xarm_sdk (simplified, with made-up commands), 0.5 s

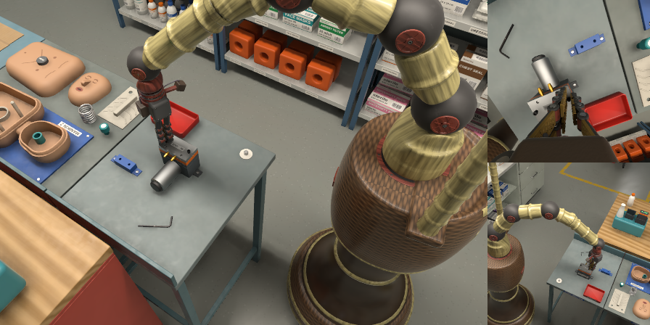R 711 126 116, 1 0 -100, 86 -52 0, 8. Base. Camera 198 716 1017, 23 -54 -81, -92 -39 -1
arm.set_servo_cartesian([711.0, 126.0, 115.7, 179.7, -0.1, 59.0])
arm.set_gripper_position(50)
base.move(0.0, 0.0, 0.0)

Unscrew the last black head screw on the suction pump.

arm.set_servo_cartesian([703.3, 126.0, 115.1, 180.1, -0.2, 125.7])
arm.set_gripper_position(34)
base.move(-0.1, 0.0, 0.0)
